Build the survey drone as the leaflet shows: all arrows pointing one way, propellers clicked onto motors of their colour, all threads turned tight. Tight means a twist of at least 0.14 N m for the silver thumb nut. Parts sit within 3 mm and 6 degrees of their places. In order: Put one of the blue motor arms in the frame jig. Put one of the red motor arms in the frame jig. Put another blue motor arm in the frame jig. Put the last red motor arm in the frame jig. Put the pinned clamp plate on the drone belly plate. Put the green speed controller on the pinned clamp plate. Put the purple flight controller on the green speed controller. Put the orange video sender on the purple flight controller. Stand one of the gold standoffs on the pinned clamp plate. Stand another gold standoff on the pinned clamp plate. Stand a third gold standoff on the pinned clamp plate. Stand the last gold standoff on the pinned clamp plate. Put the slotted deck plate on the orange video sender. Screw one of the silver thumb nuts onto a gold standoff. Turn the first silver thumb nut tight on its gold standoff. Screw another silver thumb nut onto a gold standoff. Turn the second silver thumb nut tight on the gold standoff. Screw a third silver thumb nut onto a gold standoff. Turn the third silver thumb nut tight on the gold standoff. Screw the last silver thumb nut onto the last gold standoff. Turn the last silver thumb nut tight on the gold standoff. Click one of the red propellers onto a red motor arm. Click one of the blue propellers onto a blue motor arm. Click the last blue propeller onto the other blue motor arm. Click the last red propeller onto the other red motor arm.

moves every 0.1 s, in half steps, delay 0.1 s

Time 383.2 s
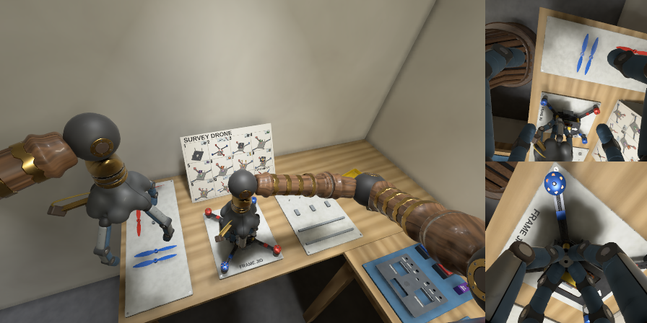C543 R504695359500600500501500600015t500483679i517500679m500517678r483501678e607642369 L437636330500600500403500523150t500585679i585500679m500415679r415500679e372571249

R503500498502604499500e488556461
R503500498502608499500i488503493m498489494r511497494
R503500498502608499500i487508493e484556455
R503498498502582499500t500503498i494504497m499494497r505498497e487534470
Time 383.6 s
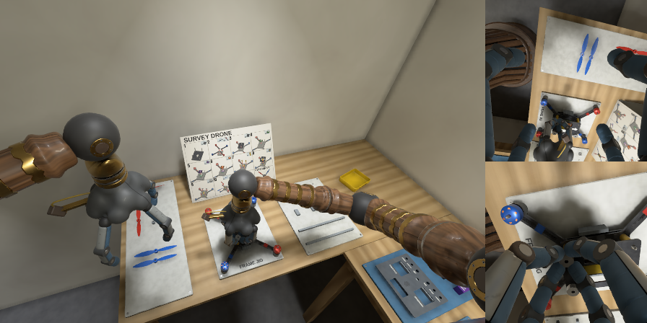C543 R504695359500600499573501568015t500483678i517489678m501517678r484501678e604655359 L437636330500600500403500523150t500585679i585500679m500415679r415500679e372571249

R503496500502538499500t500499500i501504501m500499500r499500500e495504496
R503496500i503503501m500501500
Rt500498500i504503501m500501500r498500500e500490510
R503498498501500502500t500498500i504503501m500502500r498500500
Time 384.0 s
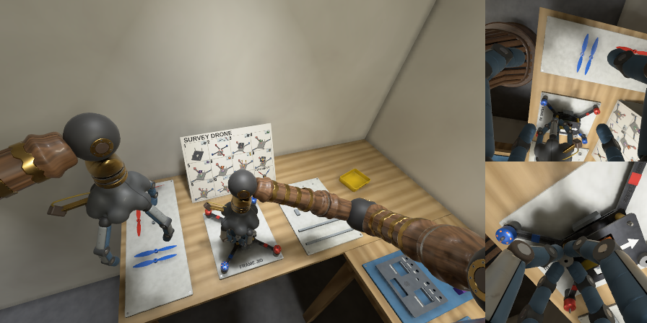C543 R504695359500600500584500555018t500481679i519493679m500519679r482500678e604655358 L437636330500600500403500523150t500585679i585500679m500415679r415500679e372571249

R503498498t500497500i504502501m500503500r497500500
Rt500495500i505503500m500505500r495500500
R502498499t500496500i504504500m500505500
Ri503504499
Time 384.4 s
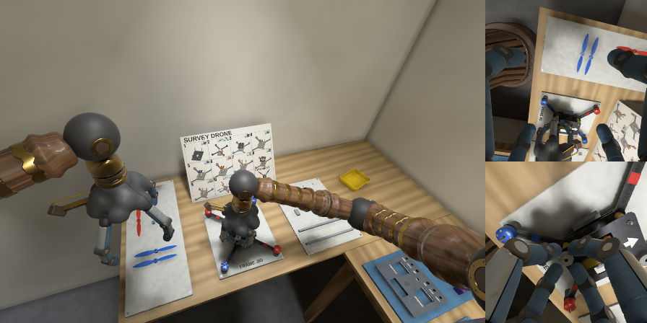C543 R504695359500600500584500554027t500476679i524496679m500522678r478500678e604655358 L437636330500600500403500523150t500585679i585500679m500415679r415500679e372571249

R502498499500472500500i501503500r498500501
R502496499500428500500e508456537
R503496500500402500500i500501500
R504498499500396500500i500501500e509440546
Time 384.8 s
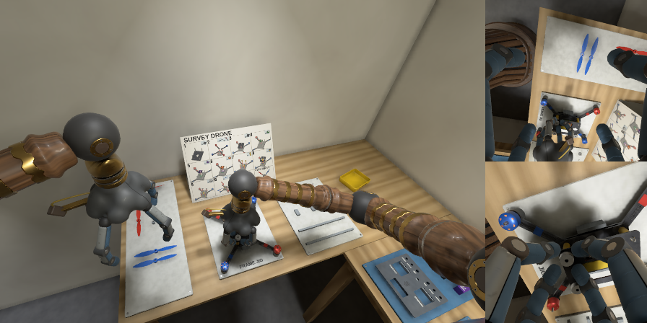C543 R504694359500600500551500586030t500475679i525499679m500524678r476500679e605648364 L437636330500600500403500523150t500585679i585500679m500415679r415500679e372571249

R503498498500396500500
R502498499498396501500e504440539
R502498499497396500500
R503498500500400500500
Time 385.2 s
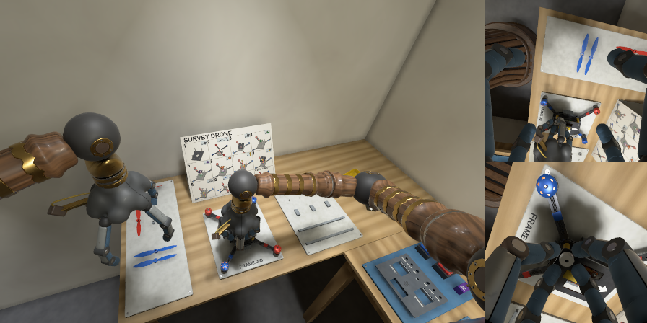C543 R504695359500600500473500596030t500475679i525500679m500524678r475500679e607635373 L437636330500600500403500523150t500585679i585500679m500415679r415500679e372571249

R502498499498402501500e500448527
R503498498498400501500
R504498499500400500500
R503498500500400500500e492448523
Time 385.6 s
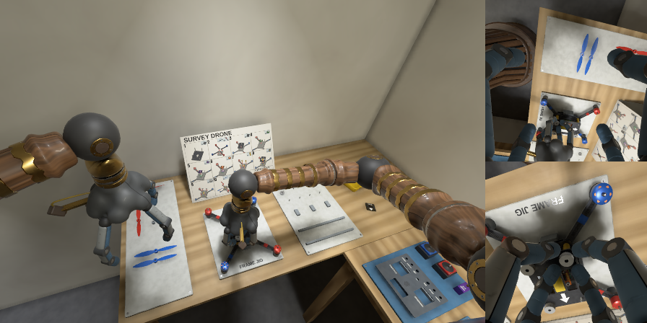C543 R504695359500600500414500551030t500475679i525500679m500524679r475500679e607624378 L437636330500600500403500523150t500585679i585500679m500415679r415500679e372571249

R502498499500402500500
R502498499500402500500
R503498498499402498500e492454516
R503498500500402500500
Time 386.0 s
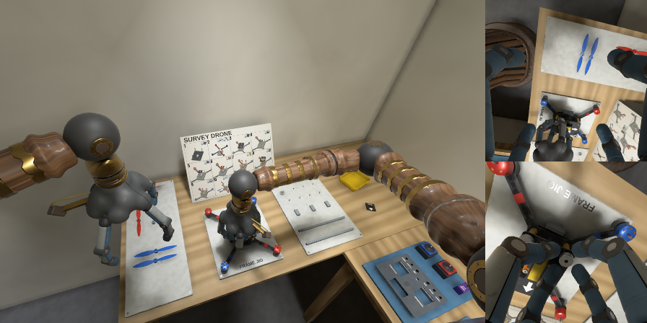C543 R504694359500600500403500478030t500475679i525500679m500524679r475500679e605613383 L437636330500600500403500523150t500585679i585500679m500415679r415500679e372571249

R502498499498404501500
R503498498498406501500e491460512
R504498499500406500500
R503498500500406500500
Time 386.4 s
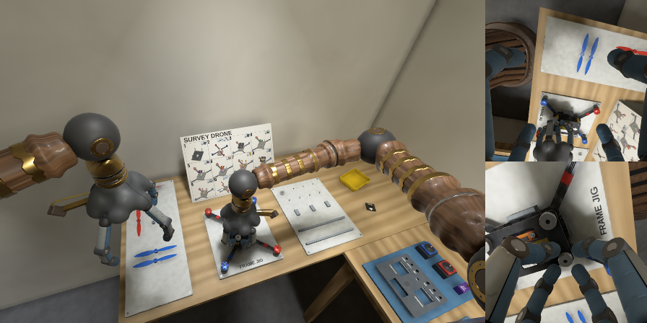C543 R504694359500600500443500418030t500475679i525500679m500524679r475500679e603604385 L437636330500600500403500523150t500585679i585500679m500415679r415500679e372571249

R502498499500406500500e486464508
R502498499500404500500
R503498498500404500500
R503500498500406500500e489468506
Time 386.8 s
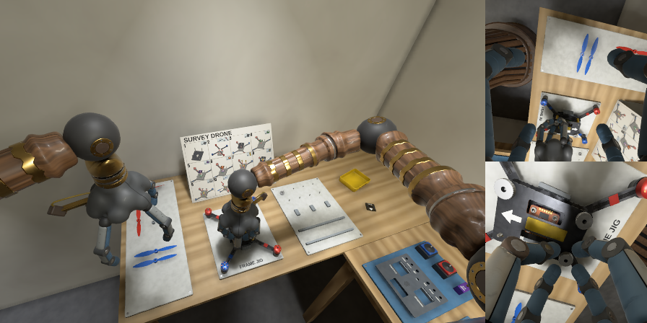C543 R504695359501600500513500401030t500475679i525500679m500524679r475500679e600596387 L437636330500600500403500523150t500585679i585500679m500415679r415500679e372571249

R502498499500406500500
R503498500500406500500
R503500498498406501500e492474503
R503498498498404501500
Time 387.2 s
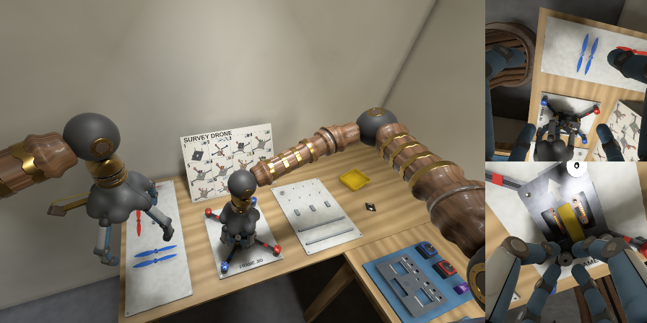C543 R504695359500600500575500434030t500475679i525500679m500524679r475500679e598589388 L437636330500600500403500523150t500585679i585500679m500415679r415500679e372571249

R502498499500404500500
R503500500501408502500e488476501
R502500499498438501500
hold
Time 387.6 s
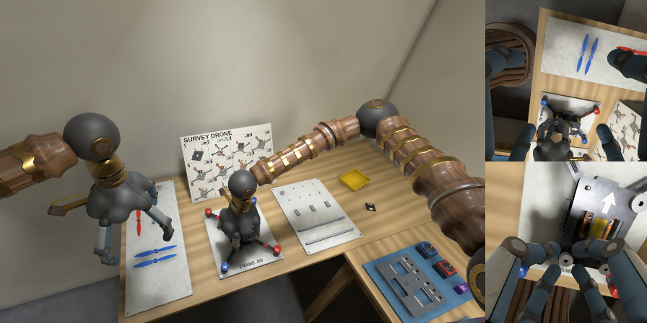C543 R504695359500600500600500492030t500475679i525500679m500524678r475500679e596584388 L437636330500600500403500523150t500585679i585500679m500415679r415500679e372571249

hold
R504498499501500502500
hold
hold
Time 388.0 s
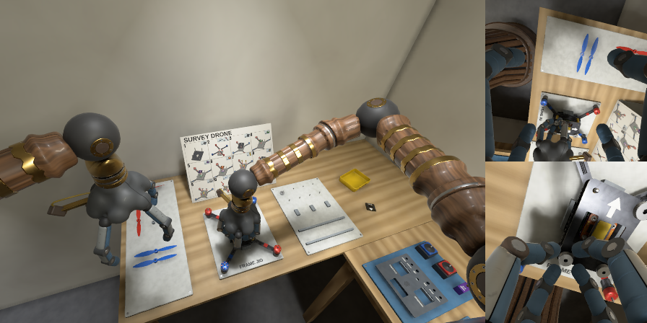C543 R504695359500600500600500494030t500475679i525500679m500524678r475500679e596584388 L437636330500600500403500523150t500585679i585500679m500415679r415500679e372571249

R502500499t500502500i498500500m500499500r502500500
Rt500505500i495500500m500496500r505500500
Rr506500500
Rt500505500i495500500m500496500r506500500
Rt500505500i495500500m500495500r506500500
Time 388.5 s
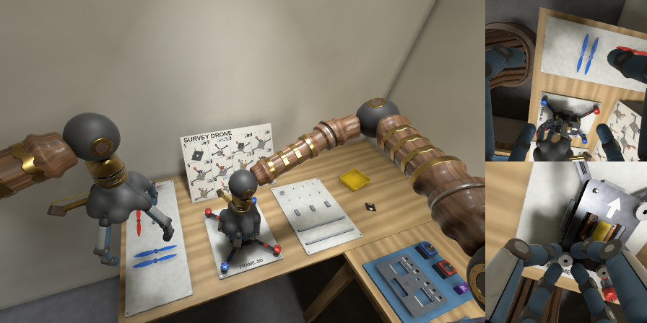C543 R504695359500600500600500493022t500480679i521500679m500521679r480500679e596584388 L437636330500600500403500523150t500585679i585500679m500415679r415500679e372571249

Rt500503500i495500500r506500499
Rt500500499i494500500m500495500r501500499
Rt500502499i498500499m500499500r503500499
Rt500507497i491500495m500493496r510500495
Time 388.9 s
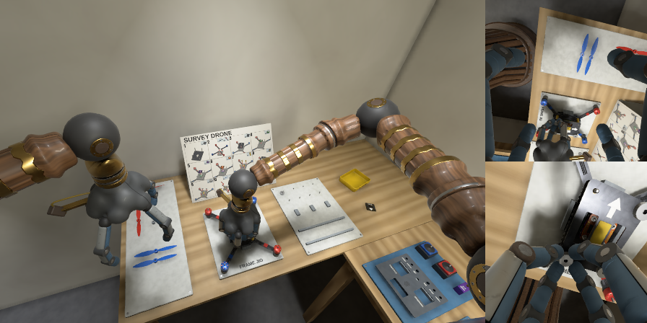C543 R504695359500600500600500493018t500481679i518500680m500518680r481500680e596584388 L437636330500600500403500523150t500585679i585500679m500415679r415500679e372571249

Rt500513494i485500490m500486491r519500490
Ri484500491
R503500498
R503500498500504500500r517499491
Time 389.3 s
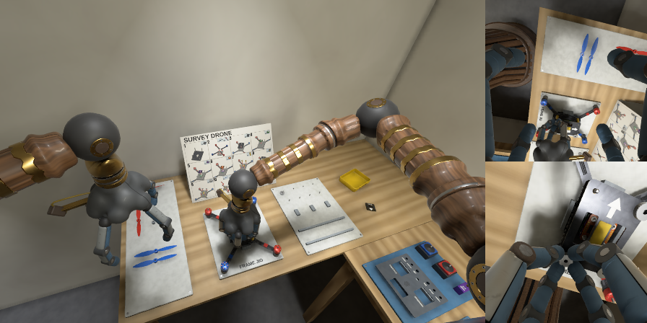C543 R504695359500600500600500493014t500483679i517500679m501517678r483501680e596584388 L437636330500600500403500523150t500585679i585500679m500415679r415500679e372571249

R503500498500532500500
R503500498500570500500t500512493i483500490m499485492r519498489
R504500499500590500500t500514492i481501488m498484490r520497488e506524498
R503502500500594500500t500515492i478502487m497482490r522494487
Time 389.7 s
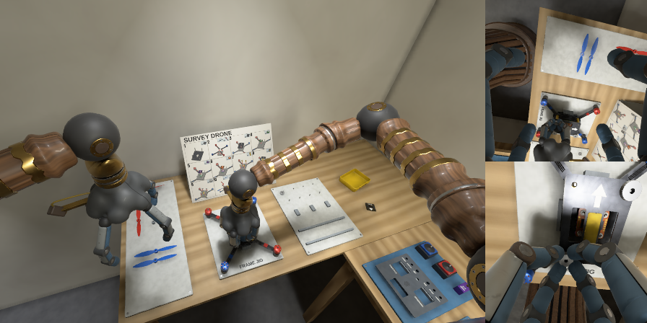C543 R504695359500600500587500451014t500483679i517498679m502516678r483506679e598588388 L437636330500600500403500523150t500585679i585500679m500415679r415500679e372571249

R503502500502594499500i479503487r522491486
R503502500502596499500i479503487m497483490r521487487e508532497
R503502500500596500500r520487488
R503502500500598500500e508536494
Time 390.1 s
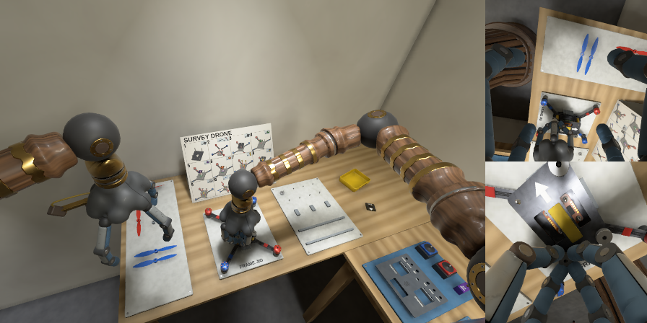C543 R504695359500600500532500405014t500483679i516500679m500516678r484506679e600595387 L437636330500600500403500523150t500585679i585500679m500415679r415500679e372571249

R504502499500598500500m499483490r521486488
R503502500500598500500e507538492
R503502500499598498500i480502488m500483490r521485487
R504502499499598498500e504536492
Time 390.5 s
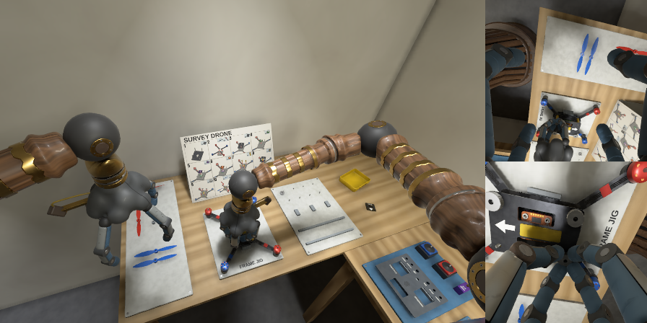C543 R504695359500600500459500409014t500482679i516500678m499516678r484506679e603603385 L437636330500600500403500523150t500585679i585500679m500415679r415500679e372571249

R504502499500598500500t500516491i480503488m501484490r522483486
R504502499500598500500
R506502501499598498500e508544487
R506504501499598498500
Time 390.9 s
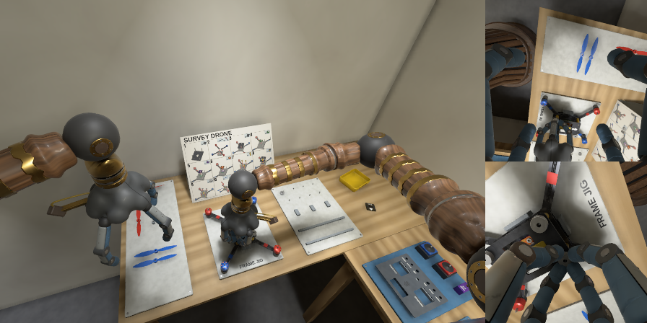C543 R504695359500600500408500461014t500482679i516501678m499516678r484505679e605611383 L437636330500600500403500523150t500585679i585500679m500415679r415500679e372571249

R504504499500598500500e506544485
R506502498500598500500m501485491
R506502498500598500500
R506504498500598500500e504548479
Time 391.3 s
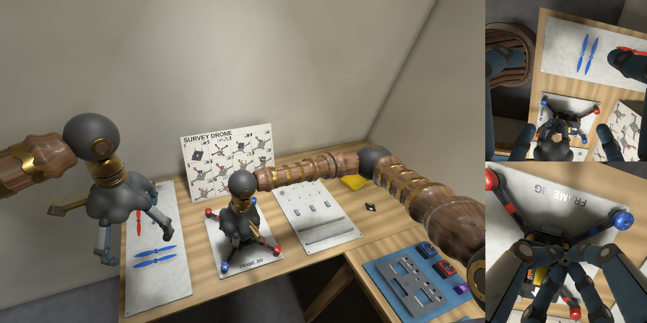C543 R504695359500600500406500535014t500482679i516501678m500516678r484505679e606622379 L437636330500600500403500523150t500585679i585500679m500415679r415500679e372571249

R506504498500598500500
R506502498500600500500
R505502496500602500500e502554473
R505502496500602500500
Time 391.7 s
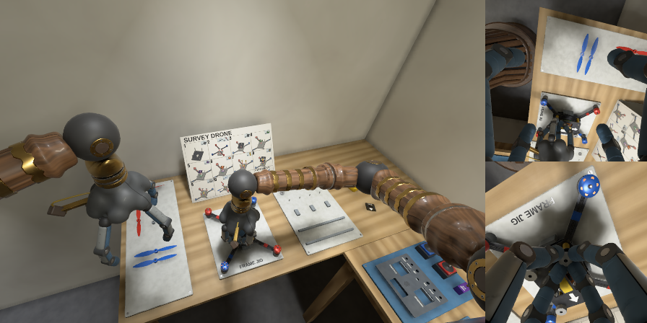C543 R504695359500600500457500590014t500482679i517500679m501516678r484505679e607632374 L437636330500600500403500523150t500585679i585500679m500415679r415500679e372571249

R505502496500602500500e498556467
R503502498500602500500t500517490m498485491
R503502498500602500500t500516491m496483491r520494488e492556463
R503502498500586500500t500515491i478503487m496483490r520495488
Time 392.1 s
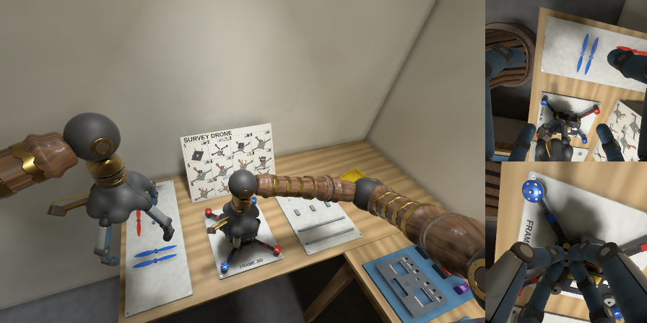C543 R504695359500600499532500595014t500483679i518499679m503516678r484497679e606645366 L437636330500600500403500523150t500585679i585500679m500415679r415500679e372571249

R502504499502546499500
R502504499502514499500m495483490
hold
hold
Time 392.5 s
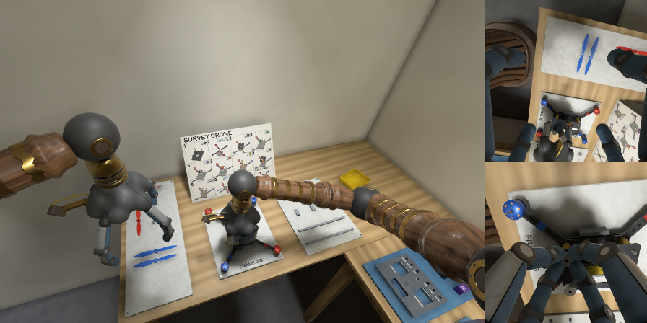C543 R504695359500600500551500586013t500483679i517499679m503516678r484498679e605648364 L437636330500600500403500523150t500585679i585500679m500415679r415500679e372571249

R502504499501536502500t500517490i475503485m494479488r524495485
R502506499501574502500t500519488i472503482m494477485r526496483e492540466
R503506498500586500500t500520488m494476485r527495483
R503506500500582500500i472505482m492476485r527494482e486544461
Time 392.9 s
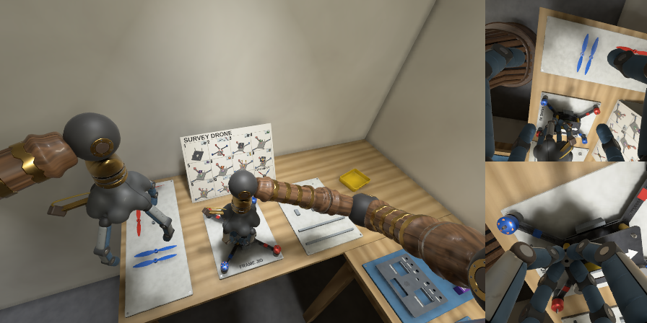C543 R504695359500600500582500557013t500484679i517497679m504516678r484499679e604655358 L437636330500600500403500523150t500585679i585500679m500415679r415500679e372571249

R503508500500552500500i472506482
Ri472507482m489476485
Rt501519488i473508483m489475484r525502484
hold
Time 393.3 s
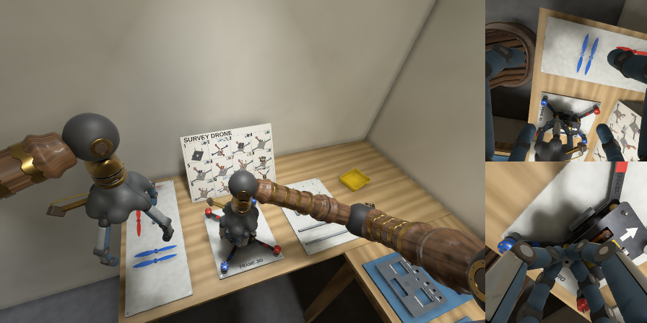C543 R504695359499600500593501537013t500484678i516497678m505517678r486493678e603658355 L437636330500600500403500523150t500585679i585500679m500415679r415500679e372571249

R506506498t501519488m489475484r525505484
Lt500504501i510500500m500496501r491500500
Rt501519488m488475484r525506484 Lt500512502i525500497m500488501r473500497
Lt500516502i546500489m500480501r458500491
Rt501519488m487475484r525508484 Lt500521499i546500483m500480499r449500479
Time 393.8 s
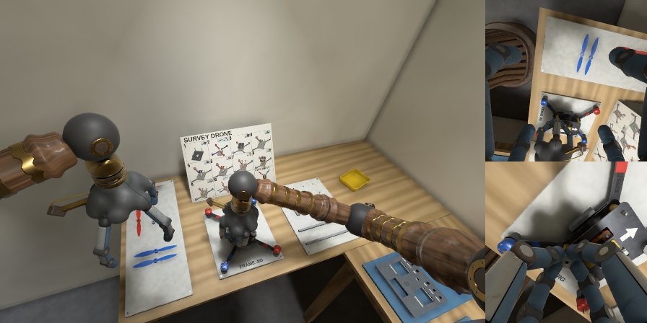C543 R504695359500600500593500537013t500484678i516497678m505517678r486494678e603658355 L437636330500600500403500523165t500593680i600500678m500408680r399500678e372571249

Rt501519488 Lt500513499i532500485r464500482
Rt502518489r525508484 Lt500508498i516500489m500494499r480500487
Rt502518489m486474484r525509484 Li510500492r493500494
Rt502518489m486474483 Lr498500498
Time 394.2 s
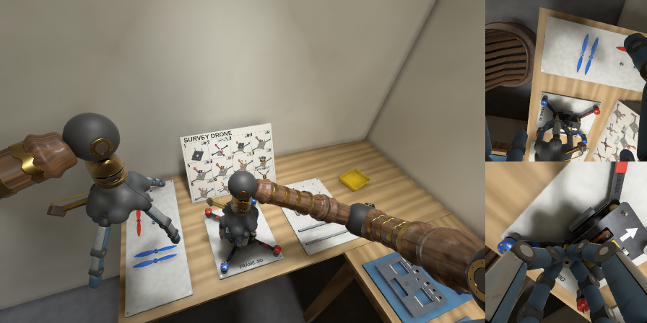C543 R504695359500600500593500537013t500484678i516498678m504517678r486494678e603658355 L437636330500600500403500523195t500609679i641500662m500391679r356500659e372571249

Rt501514492i480504488m494479487r520507488
Rt500505498i493502497m496493497r507502497
Rt500499500i501500500m500501500r499500500
Rt500499500i501500500
Rt500499499i502501500m499502500r498501500
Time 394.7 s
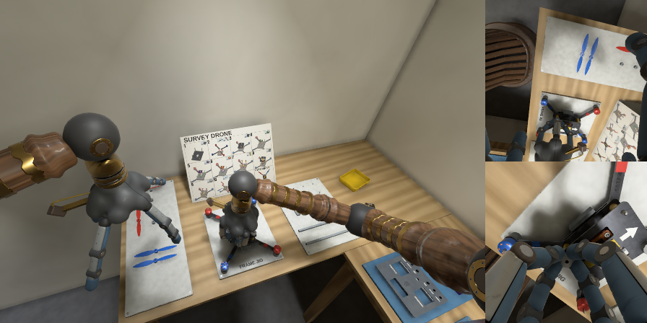C543 R504695359500600500593500537016t500482679i517496678m505518678r484493679e603659355 L437636330500600500403500523195t500610678i646500658m500390679r354500657e372571249

Rt500499499i502501500m499503500r498501499
Rt500495499i506502501m498507501r493502500
Rt500489499i513504501m496514501r487505499
Rt500489500i515505502m495516502r488505501
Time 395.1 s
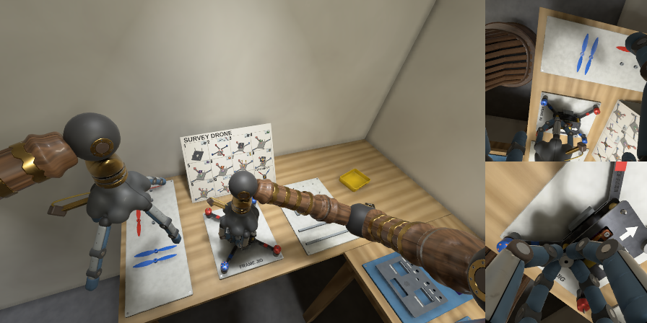C543 R504696359500600500593500536021t500479678i519496677m505519677r480495678e603659355 L437636330500600500403500523195t500610678i646500658m500390679r354500657e372571249

R504502499500500500500t500494501i516506503m494516503r493504501
R503500500t500502501i506504503m496505503r501502501 Lt500496500m500503500
R504488502500496500500t500505498i496501499m499496499r506501497 Lt500490500m500509500
R508476507500490500500t500511495i484499494m500484494r516501492e500478520 Lt500487500m500512500
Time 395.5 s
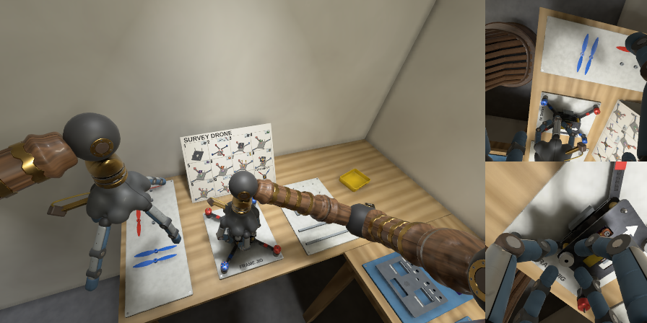C543 R504695359500600500593500536040t500472679i530501678m499531678r472499679e603658355 L437636330500600500403500523195t500608679i646500658m500392679r354500657e372571249

R517464520500476500500t500517491i473499486m501473486r525501486e519444548 Lt500489500m500511500
R528462534500460500500t500516492i475500486m501476487r523500487e538412571 Lt500493500m500511500
R538472544500448500500t500493505i510500506m501509506r489500507e550406567 Lt500495500m500511500
R541484549498442501500t500490506i513501508m500512508r487501508e552428543 Lt500495500m500511500
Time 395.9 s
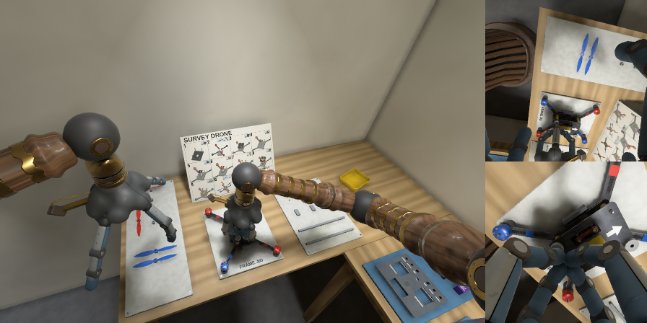C543 R508688364500600501583499556006t500486672i509499669m500511670r491499669e610643367 L437636330500600500403500523168t500594679i646500658m500407679r354500657e372571249

R544492552497440500500t500489506i515501509m500513508r484501509e549448526 Lt500494500m500511500
R547498557499432498500e549452519 Lt500493500m500511500
R551502562500426500500i504500502e554450515 Lt500492500m500512500
R552506566498424501500e554452512 Lt500492500m500512500
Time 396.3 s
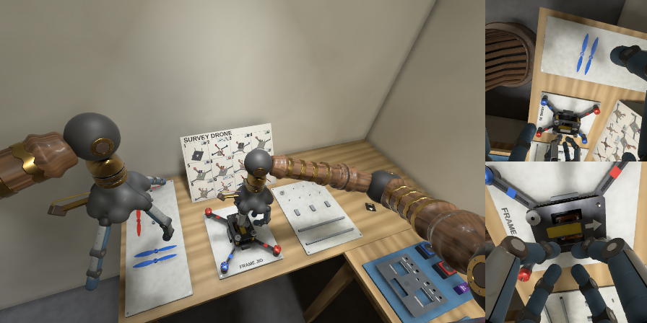C543 R518687377501600500546499589031t500475679i525500679m500525678r475500679e622631372 L437636330500600500403500523147t500586679i646500658m500420679r354500657e372571249

R553510565498424501500e549456509 Lt500492500m500512500
R552510563500426500500e545458506 Lt500492500m500512500
R552512563501426502500e541458504 Lt500492500m500512500
R549514563500426500500 Lt500492500m500512500
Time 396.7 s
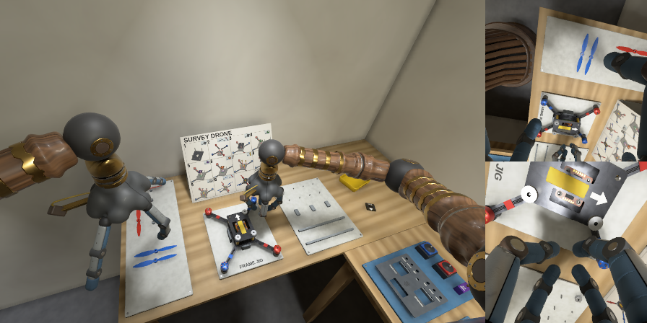C543 R529690391500600500489500599032t500474679i526500679m500525679r474500679e633621373 L437636330500600500403500523123t500576679i646500658m500434679r354500657e372571249

R548516561500428500500e528482497 Lt500491500m500512500
R546516555500432500500e524490495 Lt500488500m500512500
R547516557503432500500e522482499 Lt500488500m500513498
R547518560503428500500e518476501 Lt500488500m500513494
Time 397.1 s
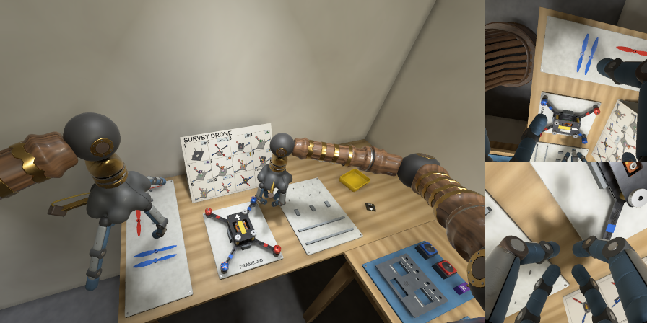C543 R539694405500600499439501580032t500474679i526500679m500525679r474500679e639617373 L437636330500600500403500523096t500564679i646500658m500448679r354500657e372571249

R551520562500428500500e514476502 Lt500488500m500512490
R550520560500428500500e512474503 Lt500488500m500511487
R547520560501428502500 Lt500488496m500511489
R541516552503438500500 Lt500488491m500511493
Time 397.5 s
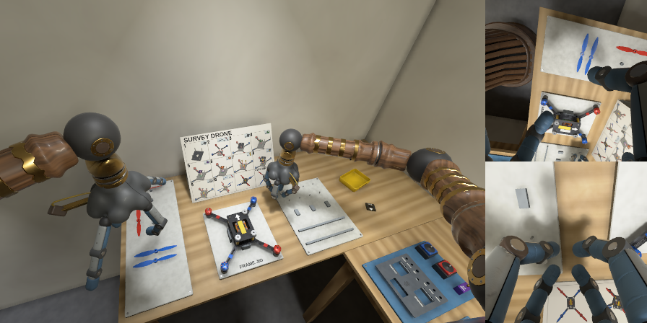C543 R550698419500600499407500536032t500474679i526500679m500525679r474500679e643612373 L437636330500600500403500523066t500549679i646500658m500464667r354500657e372571249

R533514538502452499500 Lt500489489m500511498
R522508523502468499500 Lt500488488m500506499
R514504515500482500500 Lt500488492m500505500
R508500507500492500500 Lm500504500
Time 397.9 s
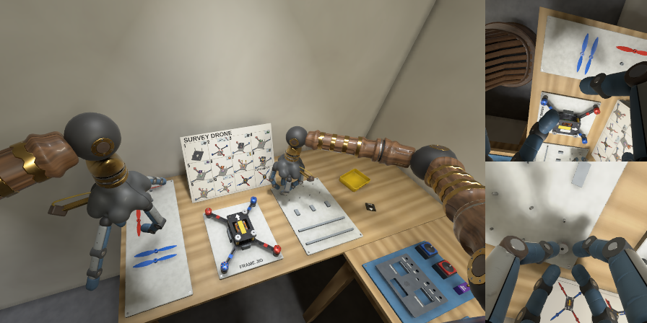C543 R556701427500600500400500504032t500474679i526500679m500525679r474500679e644611373 L437636330500600500403500523040t500534666i646500658m500474663r354500657e372571249

Lt500495499
Lt500496500
Lt500496500
Lt500495500
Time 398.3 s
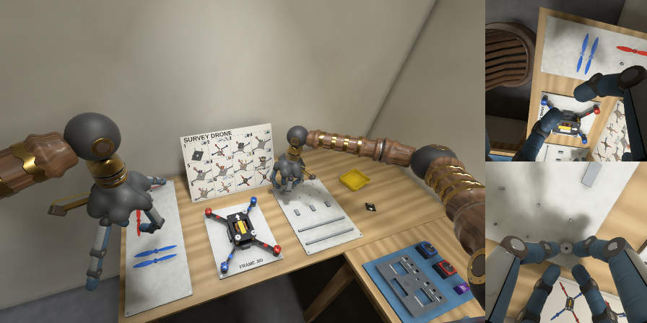C543 R557702428500600499400500502032t500474679i526500679m500525679r474500679e644610373 L437636330500600500403500523029t500526663i646500658m500478663r354500657e372571249

Lt500498499i499500501m500503498r501500501
R500500497 Lt500498500i500499500m500501500r499500500
hold
R499498496 Li501500500
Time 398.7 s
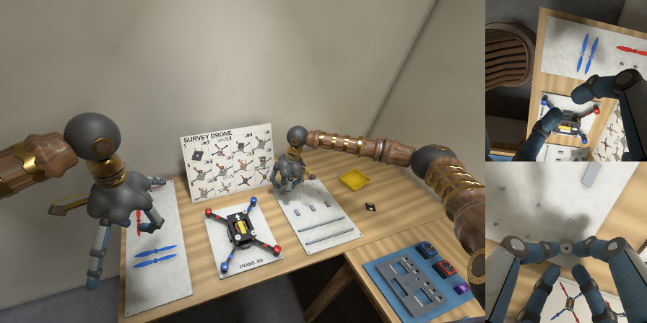C543 R557702427500600499400500502032t500474679i526500679m500525679r474500679e644611373 L437636330500600500403500523023t500522663i645500658m500479662r354500657e372571249

Lm500499500
Lr501500501
hold
R502506499
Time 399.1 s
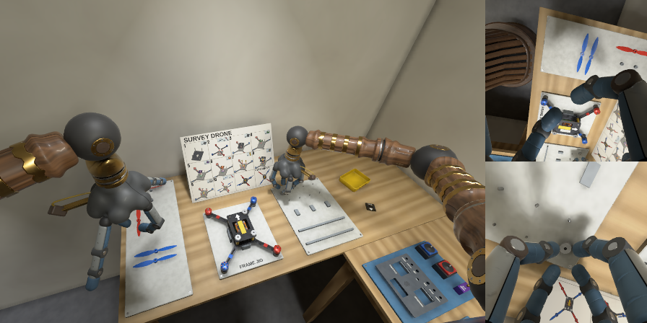C543 R556702427500600499400500502032t500474679i526500679m500525679r474500679e644611373 L437636330500600500403500523024t500522663i645500658m500478663r354500657e372571249

R500518500
R500530500e488512501
R502540499503498500500e488514501
R502538499
